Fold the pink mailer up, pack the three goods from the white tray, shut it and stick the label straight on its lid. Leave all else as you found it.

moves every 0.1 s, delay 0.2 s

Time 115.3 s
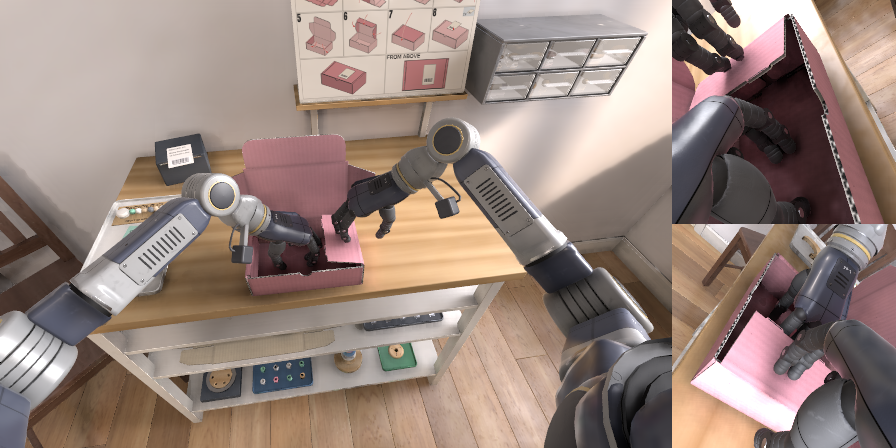C546 R513618357492599508401492490053t515513624i523579625m506582626r490540566l479539560e587600305 L480634352499600504405500469039t515481624i524426625m506427625r490460566l479461559e409593284 E486546

R494507499 Lt501501500
R496505499i500500501 Lt501500500
Ri499496500
R499501500i499495500m500501501 Li500501500
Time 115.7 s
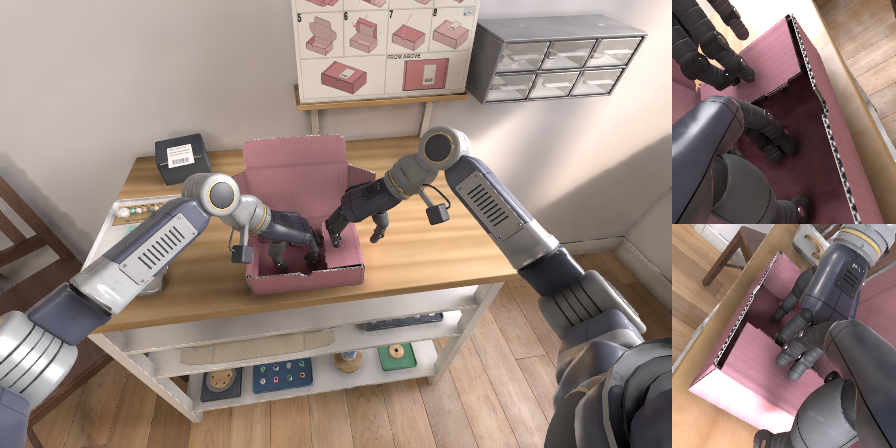C546 R510621356492599508401493490057t515512624i524587625m506581624r490540566l479539560e586601305 L480634352500600504405501469039t515480625i524426626m506427625r490460566l479461559e409593284 E486546

hold
Ri500497500
R500500500
Rt500505500i500495500m500495500 Lt501499500i499501499
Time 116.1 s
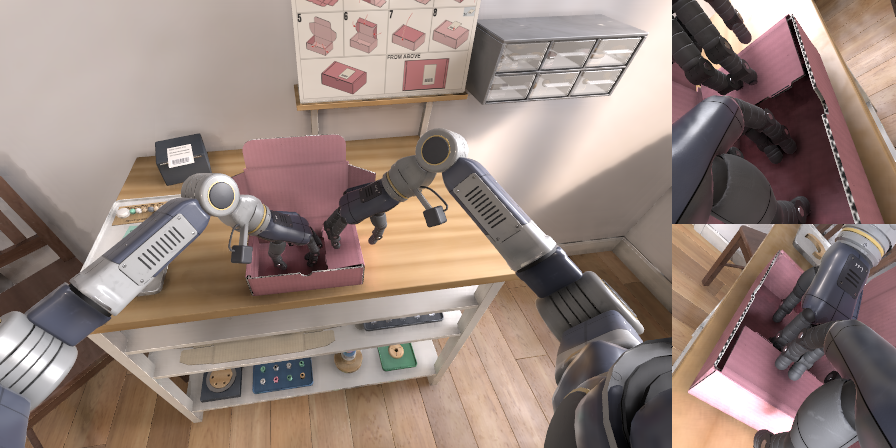C546 R509621356492599508401493490055t515512624i524583625m506581625r490540566l479539560e586601305 L480634352500600504405501469038t515480625i524426626m506427625r490460566l479461559e409593284 E486546

R498503500i500495500
R496506499t500505500i500495500m500495500 Li499502499
R496507499t500504500i500495500m500495500 Li500502500
R497506499t500504500i500495500m500496500
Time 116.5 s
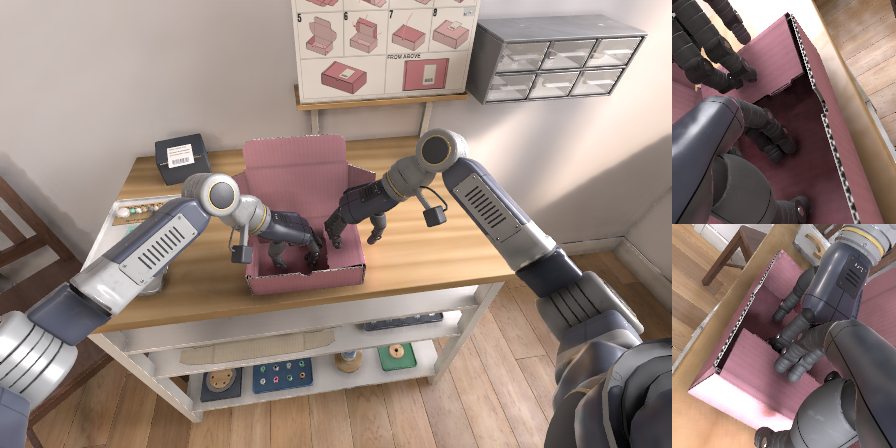C546 R509622356492599508401493490048t515515624i524579625m506578625r490540566l479539560e585601305 L480634352499600504405500469038t515480624i523426625m506427625r490460566l479461559e409593284 E486546

R497506500i500495500m500496500 Lt502499500i500502500
R498507500t500504500i500495500m500496501
R498507499t500504500i500495500m500502501
R499506500t500504500i500495500 Li500503500
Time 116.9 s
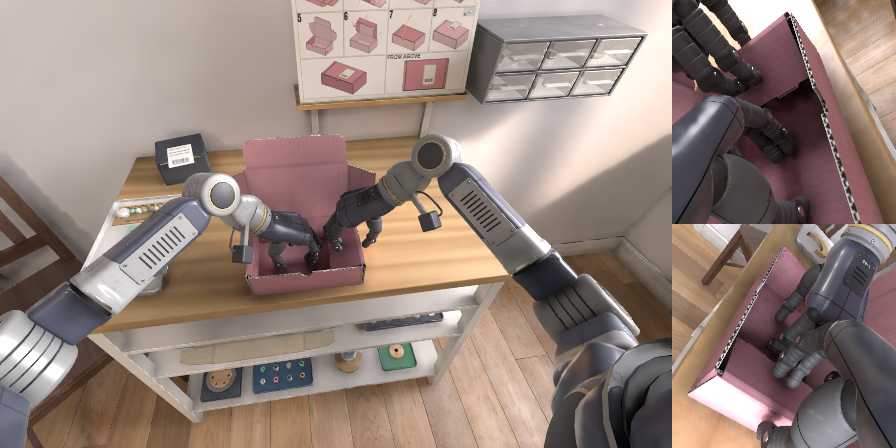C546 R508624356492599508401493490038t515520624i524573625m506572624r490540566l479539560e585603305 L480634352499600504405500469038t515480624i523426625m506427625r490460566l479461559e409593284 E486546

R502506500499499499500t500501500i500499500m500499500
R505507501498499498500t500507499i500497499m500495499r500500499l500500499
R505508501498499498500t500506499r500500498l500500498
R504509501498499498500m500497499r500500497
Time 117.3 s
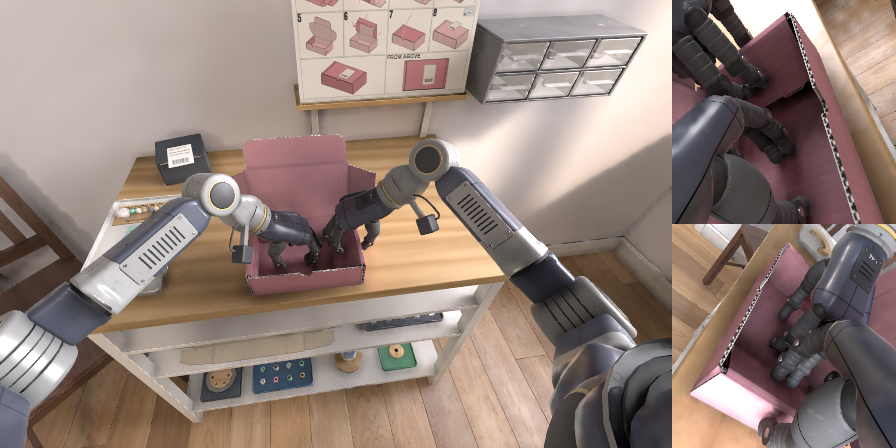C546 R508626356492599507401493490033t515522624i524569626m506573625r490540566l479539560e584603305 L480634352499600504405500469038t515480624i524426625m506427625r490460566l479461559e409593284 E486546

Rl500500498 Li500503500
R502502500500500501500t500502500i499496500m500497500
R502500500500499507500
R503498500499499513500t500502500m500497500 Lt501498500
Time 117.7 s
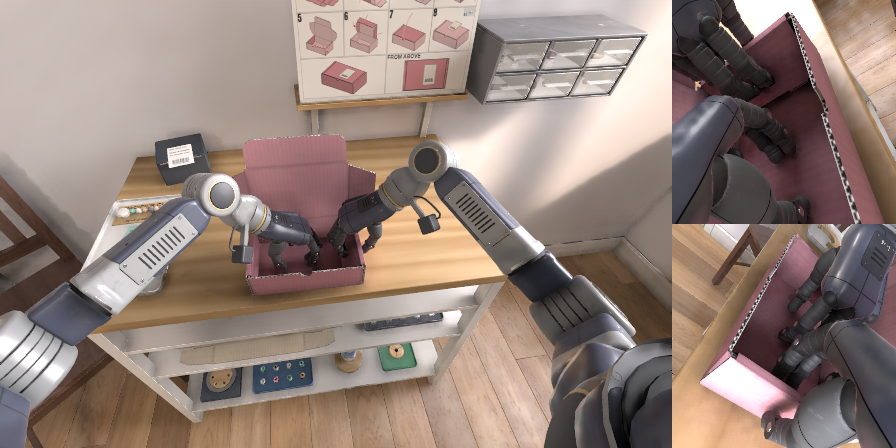C546 R510629357494600504401494489025t516528624i524568625m506568624r490540563l478539558e584603305 L480634352499600504405500469038t515480624i524426625m506427625r490460566l479461559e409593284 E486546

R503498500498499515500t500504499i500495499m500496499e502512487
R503498500498499516500t500505499i500494499m500495499r500501499 Li500504500
R503498500499500516500t500506499i500494499m500495499l501500499
R503498500499500514500t501507498i499494499m500495499r500501499
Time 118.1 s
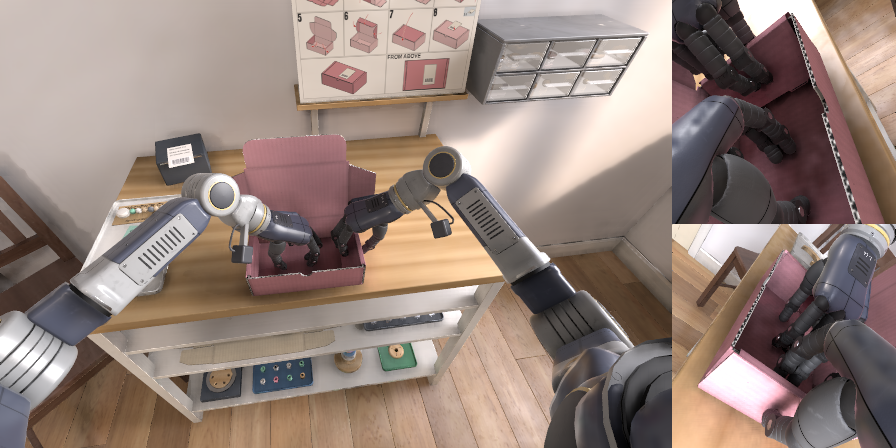C546 R510628356478597503403478488022t516530624i523567625m506567625r490540563l478539557e585608301 L480634352499600504405500469038t515480624i524426625m506427625r490460566l479461559e409593284 E486546

R502498500499500508500t501509497i499493498m500494498r500500499
R500499500500500503500t501511497i499493498m500494498l500501499 Li500503500
Rt501511497i499493498m500494498r500500499
Rt501513497i499493499m499494498r500500499 Lt501497500
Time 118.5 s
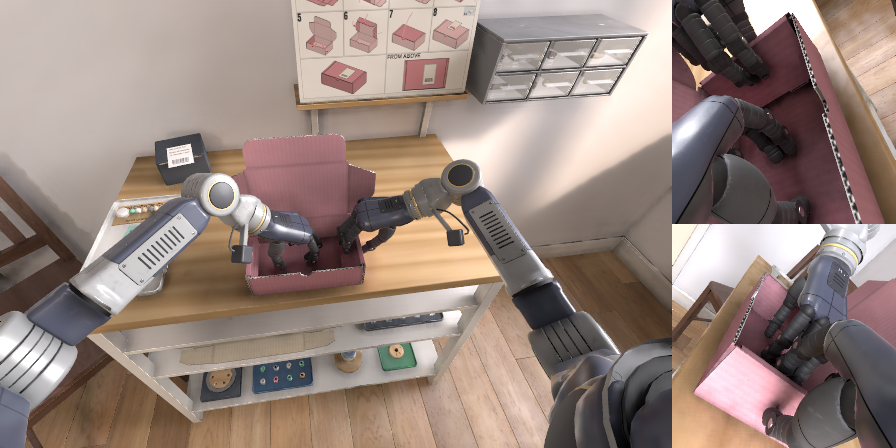C546 R510628356460591501409460488019t516531623i523564625m506564625r490541562l479539556e583612296 L480634352499600504405501469038t515480624i524427625m506427625r490460566l479461559e409593284 E486546

Rt501514496i499493498m499494498l500500499
Rt501515496i499492498m499493498r500501499
R499499500499499503500t501517495i499492498m500492498 Lt501496500i499503500
R500499500499499509500t502518494i499491497m500492497r499501499l500500499
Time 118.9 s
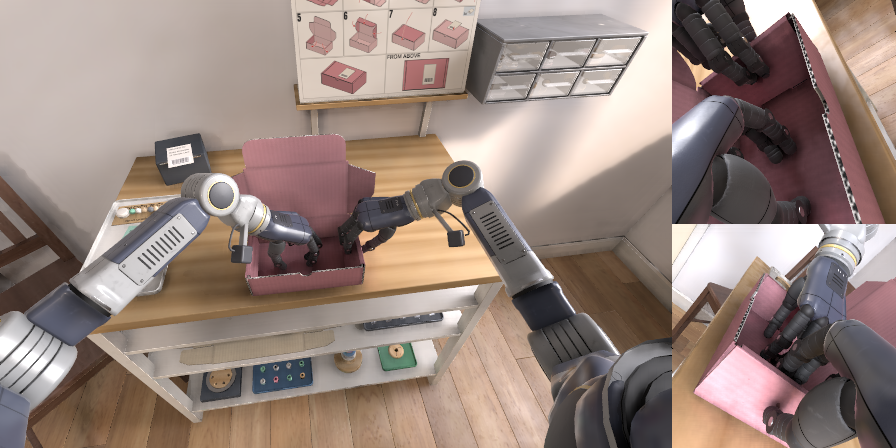C546 R510628357459591501409459488015t516532623i523562625m506562624r490541561l479540555e583613296 L480634352499600504405501469038t515480624i524427625m506427625r490460566l479461559e409593284 E486546

R501499500499499512500t502520493i499490497m500492496r499500499
R501499500499500512500t502521493m500491496
R500499500499500509500t502522492i498489496r500500499 Li500503500
Rt502523491m499490495r500500499l501501499 Lt501495500
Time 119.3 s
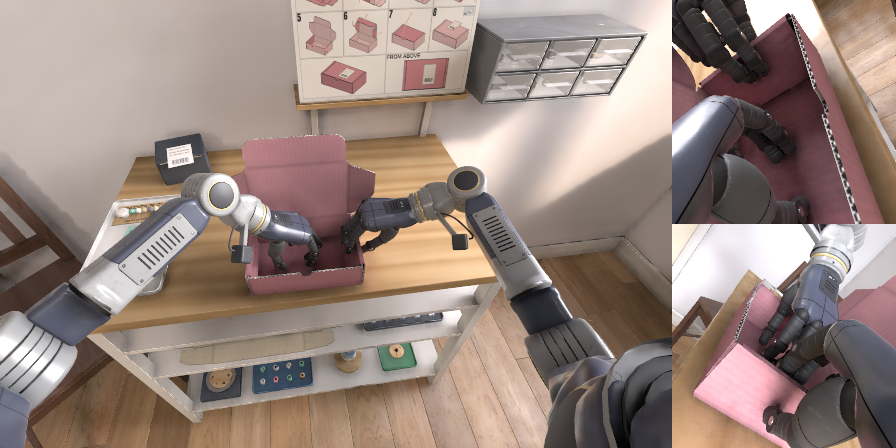C546 R510627357450586499414450487014t516532624i524561625m506561625r490542560l478540554e582614294 L480634352499600504405501469038t515480625i523427626m506427625r490460566l479461559e409593284 E486546

R498499499
R498499499500500501500t502524490i498487495m499488494r500501499
Lt501495500
Rt503526490i498486495m500487494r500501499l500500499
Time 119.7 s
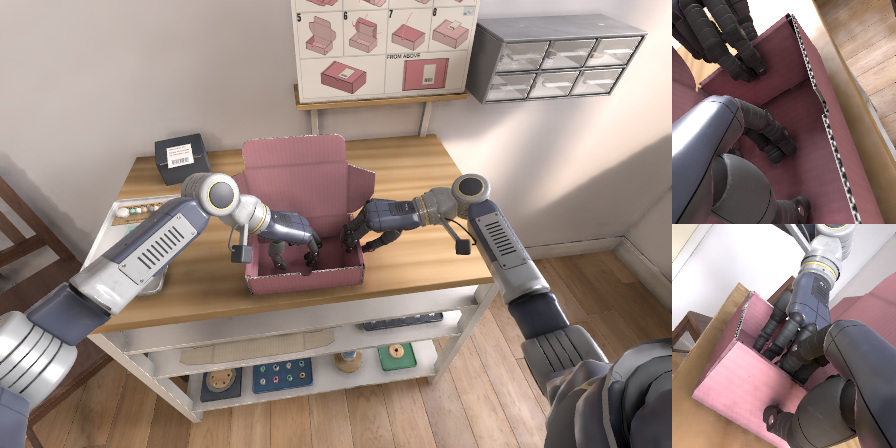C546 R511627357443582498418444488014t516533623i523562625m506562625r490542559l479541553e581616293 L479634352499600504405500469038t515480625i524427626m506427625r490460566l479461559e409593284 E486546

Rt503527489m499486493r500500499
R498498499500499504500
R499497499499499508500t503529488i498485494m499485493r500500499 Lt501495499
R499496500499500511500
R499496500499500511500
